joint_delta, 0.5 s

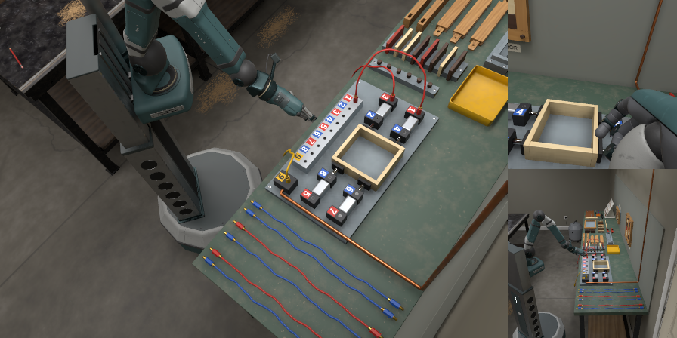R joints 34 17 136 -22 46, 488 -251 1029, 52 17 -84, 35 -94 2, 37, tips 15 11 113, 15 82 113, 6 43 74. Torso joints 694. Base. Camera 327 -1014 2100, -3 50 -87, 96 -22 -16

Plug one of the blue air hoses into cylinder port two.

R637468471665332500t500500500i501500500m500501500 B500500500
